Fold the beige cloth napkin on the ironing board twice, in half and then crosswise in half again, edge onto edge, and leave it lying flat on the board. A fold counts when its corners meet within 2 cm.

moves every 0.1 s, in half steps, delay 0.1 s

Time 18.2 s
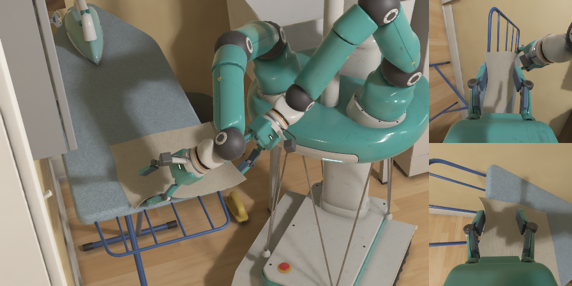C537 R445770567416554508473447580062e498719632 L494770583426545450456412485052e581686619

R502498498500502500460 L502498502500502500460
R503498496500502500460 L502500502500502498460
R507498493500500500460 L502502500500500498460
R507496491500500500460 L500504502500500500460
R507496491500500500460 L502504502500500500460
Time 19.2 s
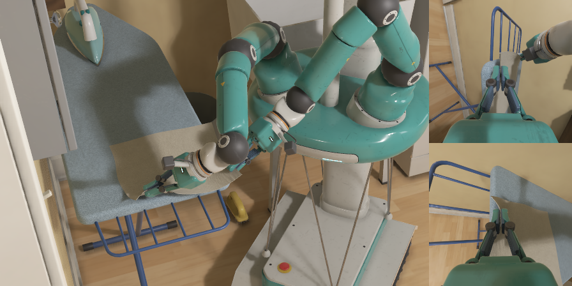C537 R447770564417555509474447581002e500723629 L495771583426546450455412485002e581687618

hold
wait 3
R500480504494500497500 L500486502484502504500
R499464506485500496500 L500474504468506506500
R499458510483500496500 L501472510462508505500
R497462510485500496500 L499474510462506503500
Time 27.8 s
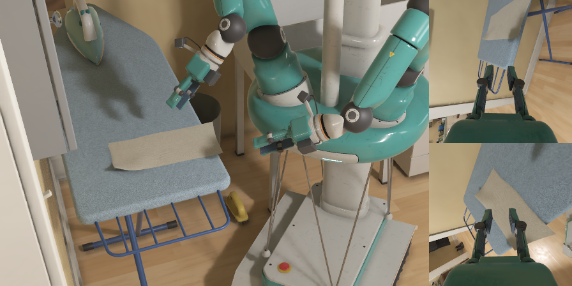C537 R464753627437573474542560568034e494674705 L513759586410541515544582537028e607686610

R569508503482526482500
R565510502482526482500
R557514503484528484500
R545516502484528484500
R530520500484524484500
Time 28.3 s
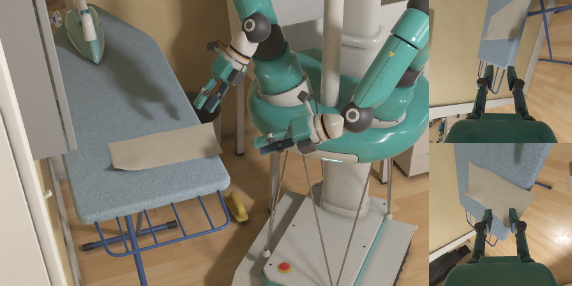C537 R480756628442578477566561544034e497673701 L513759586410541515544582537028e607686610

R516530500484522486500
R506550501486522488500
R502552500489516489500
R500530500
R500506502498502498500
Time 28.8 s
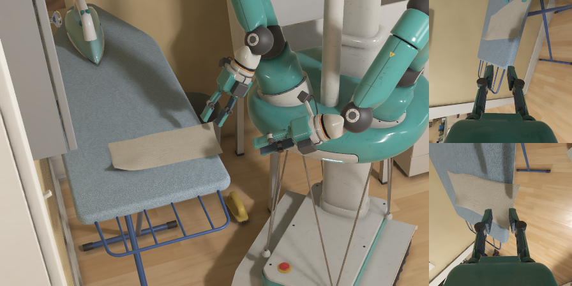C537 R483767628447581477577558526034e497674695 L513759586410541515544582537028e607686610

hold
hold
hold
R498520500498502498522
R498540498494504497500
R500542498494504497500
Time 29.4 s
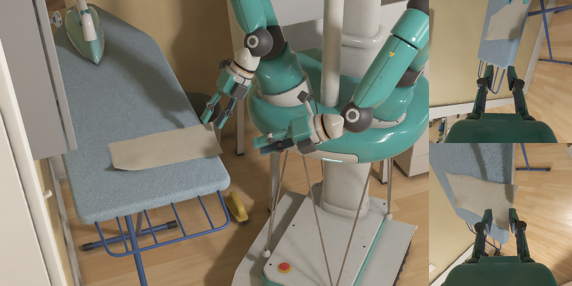C537 R482770628447582477578557524034e496675691 L513759586410541515544582536028e607686610

R498532496494504499500
R485520496
R475512495
R473504495
R477498495
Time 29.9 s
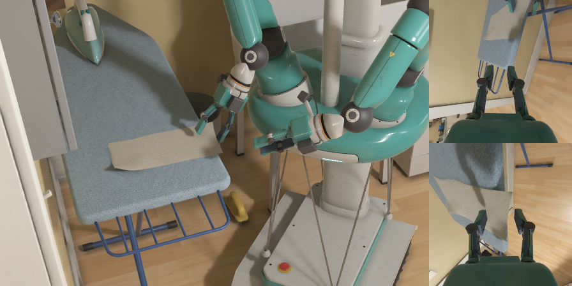C537 R479778626447581475579557520056e494676687 L513759586410541515544582537028e607686610

R488484498
R496470500
R498464500
R498466500
R498478500
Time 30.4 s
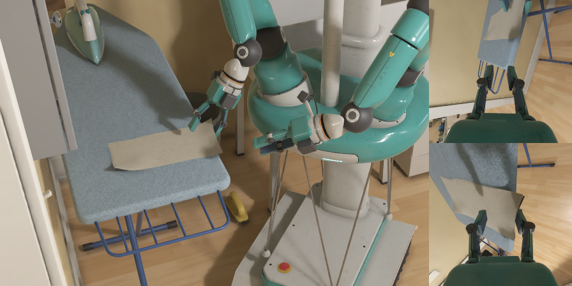C537 R476772626447581475579557520056e494675692 L513759586410541515544582536028e607686610

hold
hold
hold
R504498501498500498460
R506500501498502498460
R510500503500502500460
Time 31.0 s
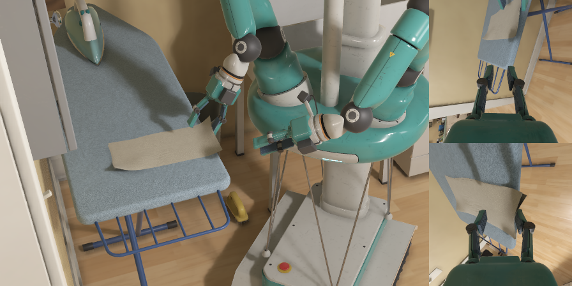C537 R476771626448581474580557519052e494675693 L513759586410541515544582537028e607686610

R513500504500500500460
R513502504500500500466
R513502504
R508500503
hold
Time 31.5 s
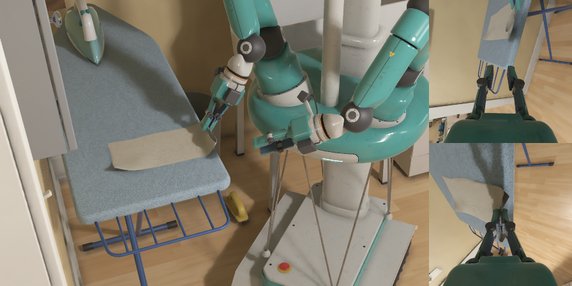C537 R479771627448581475580557519002e495675692 L513759586410541515544582537028e607686610

hold
hold
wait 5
R523480505503500490500
R542464511505498479500
R546454512505498475500
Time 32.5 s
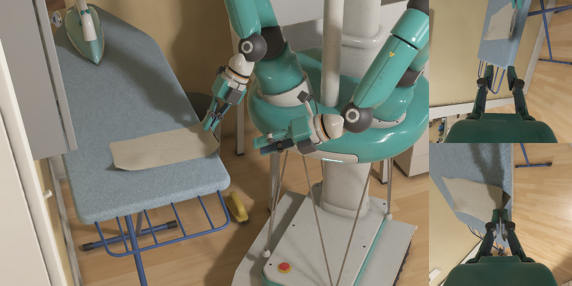C537 R482769627452584476583553520002e496674697 L513759586410541515544582537028e607686610

R540452511507500475500
R535450510508500471500
R529446506508500467500
R506444501508500465500
R483446496508500467500
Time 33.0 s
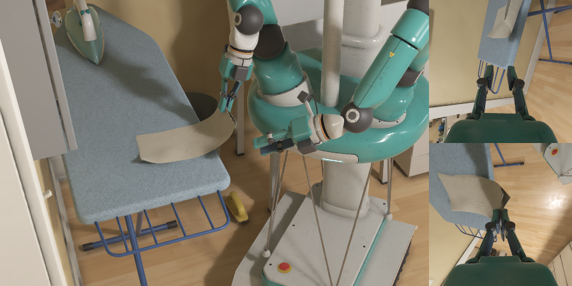C537 R492756630476595481593528523002e495674707 L513759586410541515544582536028e607686610

R467454492508500467500
R459464491508500469500
R450474488508500469500
R450482488506500471500
R467490492504500483500
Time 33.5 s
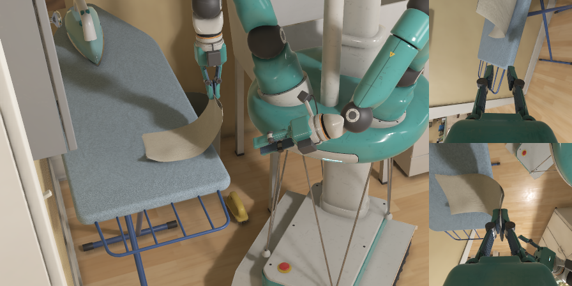C537 R481746627507599489597496523002e491676702 L513759586410541515544582536028e607686610

hold
hold
hold
hold
R500498500500500498500
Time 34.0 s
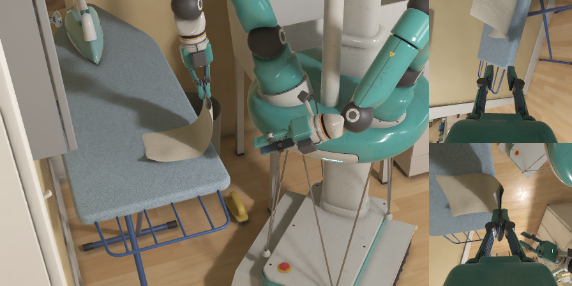C537 R478745626511599490597492523002e490676701 L513759586410541515544582537028e607686610

hold
hold
hold
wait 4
R475494497502500486500
R448494490507498473500
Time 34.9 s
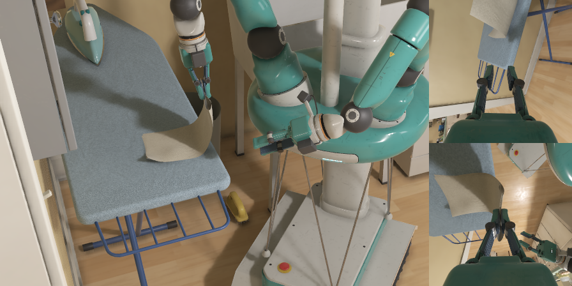C537 R478745626513599490597489523002e489676699 L513759586410541515544582537028e607686610

R436498486508498469500
R438504486508500471500
R442508489507500473500
R442514491505500477500
R442522489504500481500
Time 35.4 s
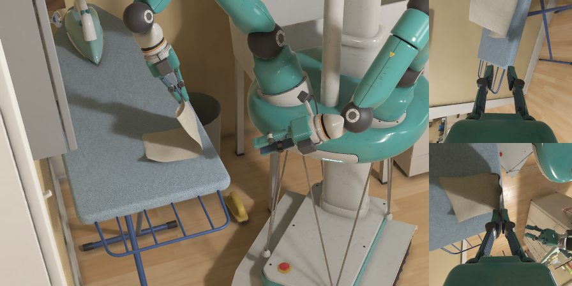C537 R461746623540592497590462522002e476687683 L513759586410541515544582537028e607686610

R444528489504500483500
R448534490503500490500
R453540492501500496500
R463544493500502498500
R471548494500502498500
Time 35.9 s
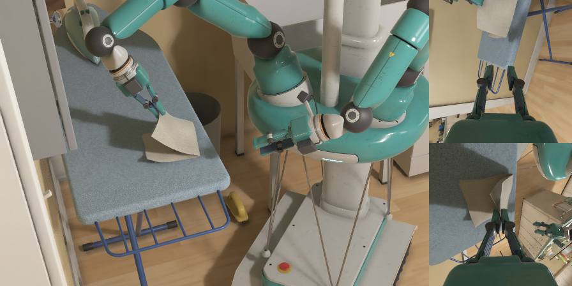C537 R446756620550587500585451521002e465700673 L513759586410541515544582537028e607686610

R479546497
R488542498500500500500
R494538501
R496534500500500498500
R498518500
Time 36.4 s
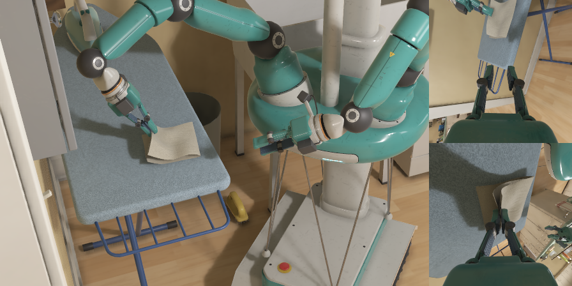C537 R442768619551586500584450521002e461706671 L513759586410541515544582537028e607686610

hold
hold
hold
hold
R500498502500500500534
hold
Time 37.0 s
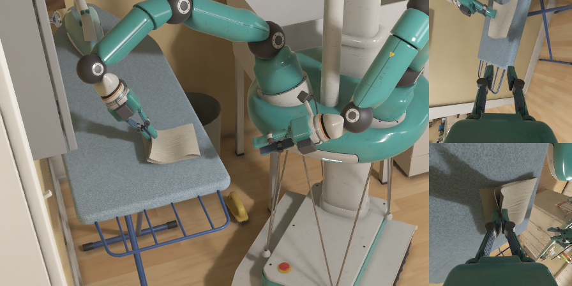C537 R442770619551586499584450521002e461707671 L513759586410541515544582537028e607686610

hold
hold
hold
hold
R498496500500500502500
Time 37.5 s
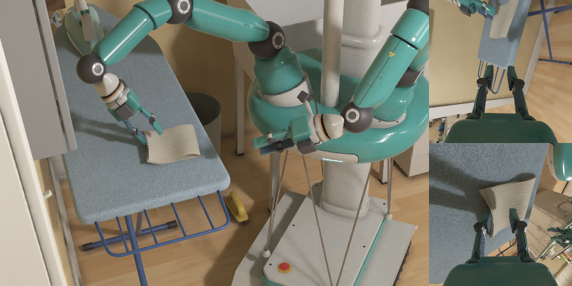C537 R442770619551586499584450521036e461707671 L513759586410541515544582537028e607686610

R487494496499500506500
R477488493498500512500
R477482495498500514500
R485472496498500516500
R498458498497500521500
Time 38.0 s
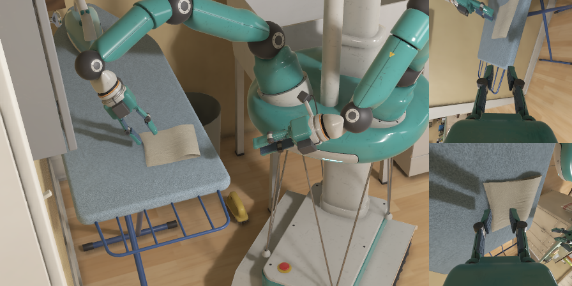C537 R437767618544590498588458521036e462705670 L513759586410541515544582537028e607686610

R506444501493500525500
R507436511493500525500
R505438522495500523500
R503440540497500521500
R501442558496500519500
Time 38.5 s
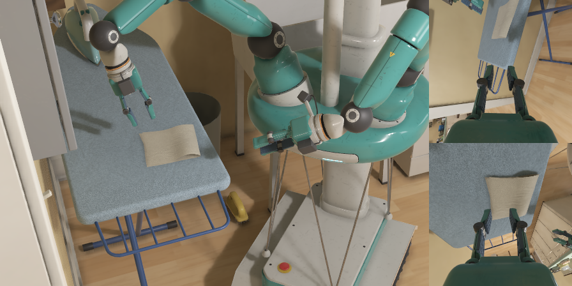C537 R438753621523597494595479523036e472690682 L513759586410541515544582537028e607686610

R501444576496500517500
R501450587496500515500
R501454591496500515500
R500460585498500512500
R500476552
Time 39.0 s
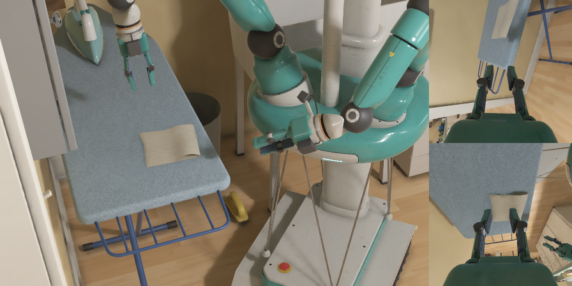C537 R439739642508599489597495523036e484679703 L513759586410541515544582537028e607686610

R498492518
hold
hold
hold
hold
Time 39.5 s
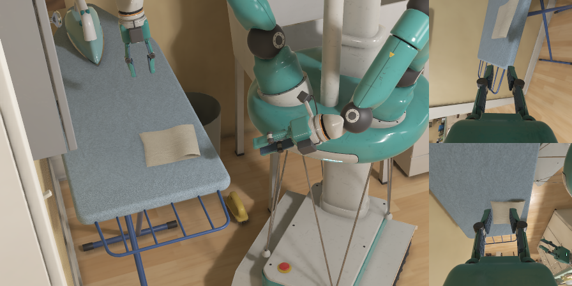C537 R438738647506599489597496523036e485678705 L513759586410541515544582537028e607686610

hold
hold
hold
hold
hold
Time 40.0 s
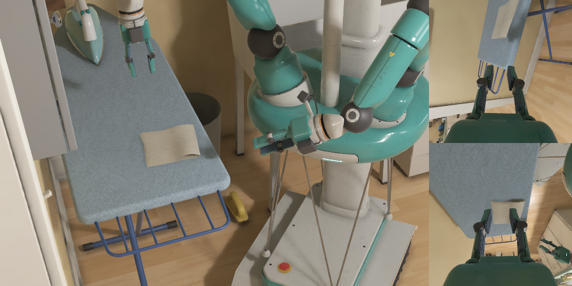C537 R438738647506599489597496523036e484678704 L513759586410541515544582537028e607686610

hold
hold
hold
hold
hold
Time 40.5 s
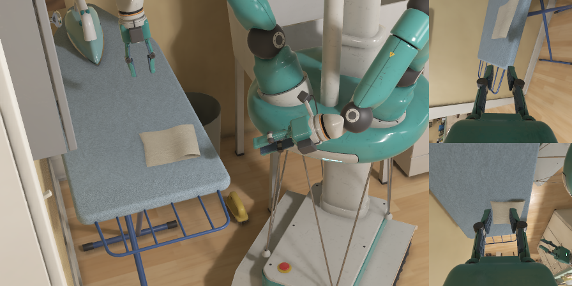C537 R438738647506599489597496523036e484678704 L513759586410541515544582537028e607686610

done
